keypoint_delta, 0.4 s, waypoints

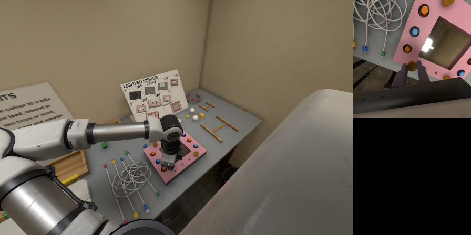R -20 489 264, -1 100 1, 24 -1 97, 25. Base. Head -38 40. Camera 574, 0 65 76, 100 0 0

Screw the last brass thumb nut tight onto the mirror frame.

R515508494506500508498500492 B500500500
